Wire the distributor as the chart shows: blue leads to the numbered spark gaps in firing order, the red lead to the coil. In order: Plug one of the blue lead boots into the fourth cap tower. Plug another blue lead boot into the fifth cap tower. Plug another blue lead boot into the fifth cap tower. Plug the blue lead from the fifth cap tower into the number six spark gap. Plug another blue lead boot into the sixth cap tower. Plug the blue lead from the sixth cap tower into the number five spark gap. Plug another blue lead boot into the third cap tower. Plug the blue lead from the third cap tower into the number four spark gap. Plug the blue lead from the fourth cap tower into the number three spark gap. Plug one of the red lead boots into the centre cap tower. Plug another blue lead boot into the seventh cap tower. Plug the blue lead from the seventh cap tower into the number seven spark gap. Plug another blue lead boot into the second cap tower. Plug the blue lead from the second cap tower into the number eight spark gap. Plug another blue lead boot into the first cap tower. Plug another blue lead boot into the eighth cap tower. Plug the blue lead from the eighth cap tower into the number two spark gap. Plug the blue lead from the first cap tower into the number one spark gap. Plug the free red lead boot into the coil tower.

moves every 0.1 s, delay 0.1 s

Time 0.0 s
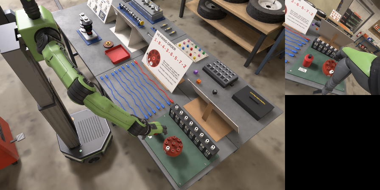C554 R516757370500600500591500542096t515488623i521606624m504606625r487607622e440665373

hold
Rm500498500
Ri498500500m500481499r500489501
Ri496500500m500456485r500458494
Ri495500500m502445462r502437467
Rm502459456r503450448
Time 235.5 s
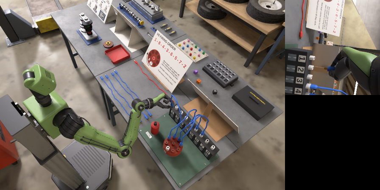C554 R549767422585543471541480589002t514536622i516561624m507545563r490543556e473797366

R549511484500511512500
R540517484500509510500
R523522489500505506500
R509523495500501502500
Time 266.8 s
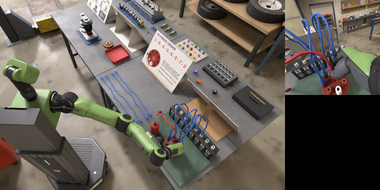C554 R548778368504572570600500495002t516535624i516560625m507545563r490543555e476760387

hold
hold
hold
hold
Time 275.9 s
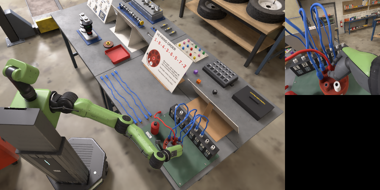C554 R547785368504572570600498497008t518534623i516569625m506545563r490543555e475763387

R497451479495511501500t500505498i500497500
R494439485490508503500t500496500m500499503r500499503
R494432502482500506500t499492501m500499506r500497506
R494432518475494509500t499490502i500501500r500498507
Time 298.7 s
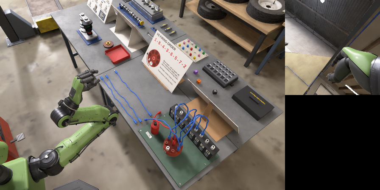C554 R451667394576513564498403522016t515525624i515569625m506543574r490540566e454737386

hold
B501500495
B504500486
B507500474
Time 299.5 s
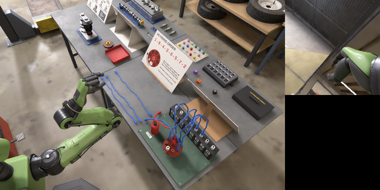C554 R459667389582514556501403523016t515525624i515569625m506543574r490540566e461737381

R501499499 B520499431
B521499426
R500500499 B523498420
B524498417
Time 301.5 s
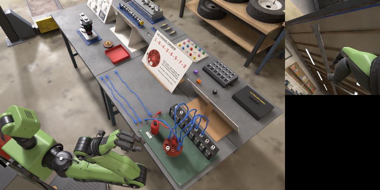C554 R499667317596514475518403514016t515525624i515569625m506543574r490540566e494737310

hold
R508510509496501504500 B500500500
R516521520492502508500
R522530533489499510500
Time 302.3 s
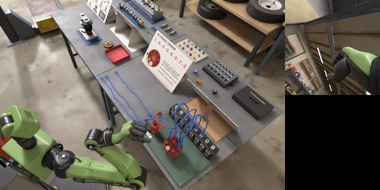C554 R509682334594525475532411531016t515525624i515569625m506543574r490540566e494746311

R510541550495489511500
R508543548497489512500
R506545547498489513500
R504546547498489513500
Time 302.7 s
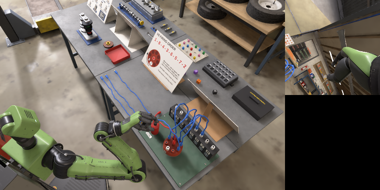C554 R513700355591539487540419543016t515525624i515569625m506543574r490540566e494758322

R502546546499489514500
R501547545499490515500
R499549544499490515500
R497550542500491515500
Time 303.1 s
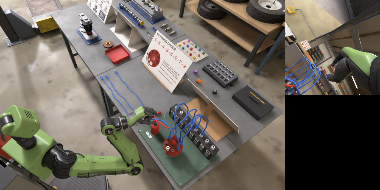C554 R515720374583556500548429551016t515525624i515569625m506543574r490540566e489772334

R496551541500492516500
R495551540500492516500
R494552540499493516500
R492553538499494516500
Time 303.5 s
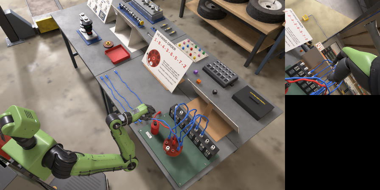C554 R513742391568573508556441558016t515525624i515569625m506543574r490540566e480786343

R491554537500494516500
R491555535499495516500
R491556533499496516500
R491557531499497515500
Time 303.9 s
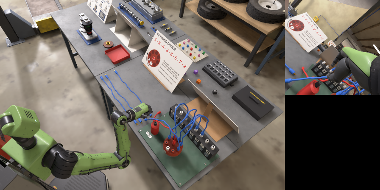C554 R509766407548587512563456564016t515525624i515569625m506543574r490540566e469798349

R491559528498498514500
R494558522497499513500
R498555516497500510500
R501546509498500506500
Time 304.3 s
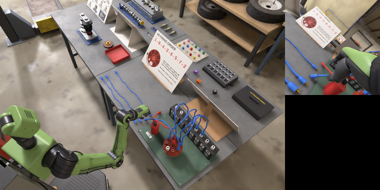C554 R505790418529595510569472567016t515525624i515569625m506543574r490540566e458806351

R502535504
R501519501501500500500
R500507500
hold
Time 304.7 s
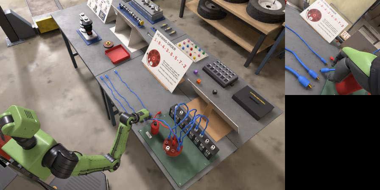C554 R506806420524597509570477567016t515525624i515569625m506543574r490540566e454811347

hold
hold
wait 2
R500503502499497497500
R501507504497493494500
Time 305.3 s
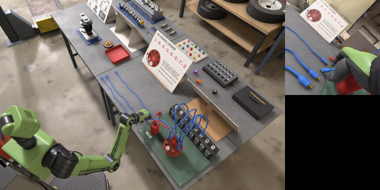C554 R506806420525596509569476568016t515525624i515569625m506543574r490540566e454811347

R500511505496489491500
R500512505496488488500
R499514505496487488500
R500513504497488488500
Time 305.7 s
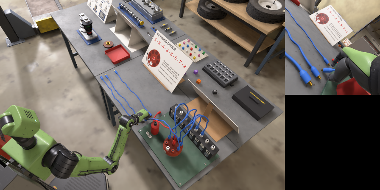C554 R506811422538592508553471580016t515525624i515569625m506543574r490540566e450814344

R500511504497490490500
R500508502498493492500
R499505501499496496500
R499502500
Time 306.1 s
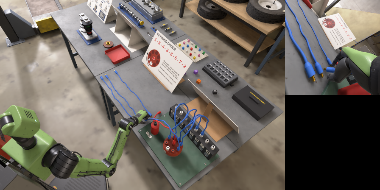C554 R507814423547588510541468586016t515525624i515569625m506543574r490540566e448816341

hold
Ri500499500
Rt501506499i501494499m500500499
Rt500503500i500496500m500501500
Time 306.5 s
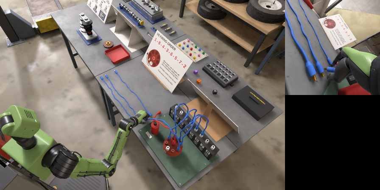C554 R507814423547588510540468586015t515526624i515568625m506543574r490540566e447816341

Rt500504500i500495500
Rt500502500i500497500m500500501
Rt500503500i500495500
Rt499503500i500495500
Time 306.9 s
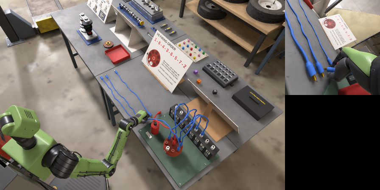C554 R507814423547588510540468586009t515530624i515563625m506544574r490540566e447816341

Rt499503500
Rt500503500i500499500
Rt502513496i503485495m500500498r500500499
Rt504528488i506471486m500500497r500500497
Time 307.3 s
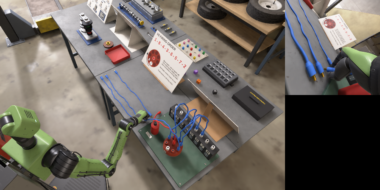C554 R507814423547588510540468586005t515532624i515561626m506543574r490540566e447816341

Rt506540479i509460476m500500497
Rt505539479i508461476m500500497r500500497
Rm500500497r500500497
Rt505536482i508463479m500500497
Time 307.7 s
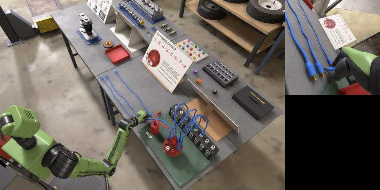C554 R507814423547588510540468586002t515534623i516559625m506544571r490541562e447816341

Rt503529488i506469485m500500497r500500497
Rt502522492i504476490m500500497
Rt502518494i504479492r500501498
Rt501513496i502485495m500500501r500500501
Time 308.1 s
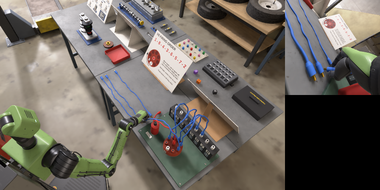C554 R507814423547588510540468586003t515534624i517559626m507544567r490541559e447816341

Rt500503499i498496498m500500505r500499505
R500501500t500496500i498504499m500500506r500499506
Rt500495500i498506499m500500506r500500506
Rt501496500i499506500m500500502
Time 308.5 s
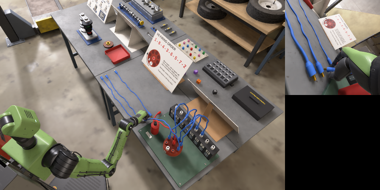C554 R507814423547588510540468586007t515531624i516561625m507544572r490540564e447816341

Rm500500502
Ri499501500
R500500501t500501500i500501500
R499501501t500506499i500495499m500500499r500500499
Rt500501500i500499500m499500500r500499500
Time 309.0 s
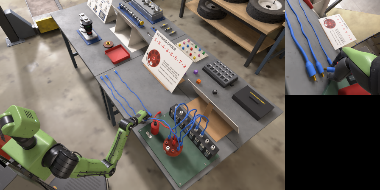C554 R507814423547588510540468586012t515528624i515566625m507543575r490540566e447816341

Rt500508498i501492498m500500499r500500499
Rt500501501i500500501m500500501r500500501
Rt500502501i500498501
Rt501512497i502489497m500500499r500500499
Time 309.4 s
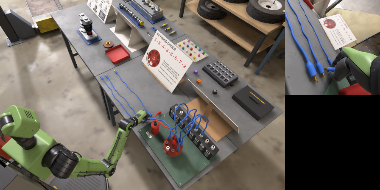C554 R506814424547588510540468586006t515532624i515563625m506543574r490540566e447816341

Rt503527488i505473488m500500497r500500497
Rt505538479i507464478
Rm500500497r500500497
Rt505538480i508463479m500500497r500500497
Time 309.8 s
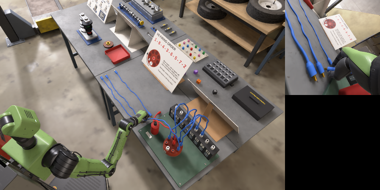C554 R506814424547588510540468586002t515535623i516560624m507544572r490540564e447816341

Rm500500497
Rm500500497r500500497
R500497500
R500486499501500498500m500500497r500501497
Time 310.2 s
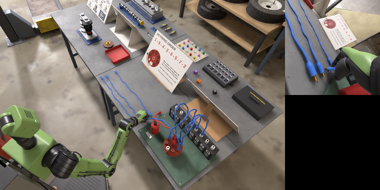C554 R506814424547588510540468586001t515535623i516560625m507544569r490540560e447816341

R501475498503499495500
R501472496509497489500m500500497r500501498
R500476494516494484500
R498479491520491480500
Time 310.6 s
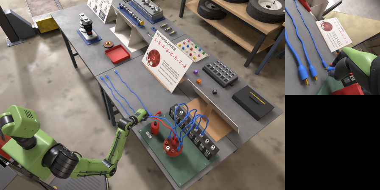C554 R507806423554583516536460584001t515535623i516560625m507544565r490541557e449816339

R497480488520488478500m500501498r500501499
R496481486517485478500
R496482486515483478500
R495483485512480478500
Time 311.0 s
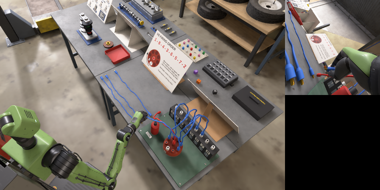C554 R506795419570552548502431572002t515535623i516560625m507545563r490542556e452815312

R494484485510478479500
R494484483507476480500
R495484482505475481500
R497483479503474482500
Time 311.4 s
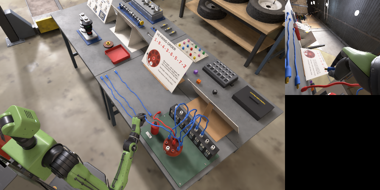C554 R504788414564527572465427559002t515535623i516560625m507545563r490542556e461804297

R499482476502473483500
R503481471500473485500
R507480465499473486500
R512478458497474487500
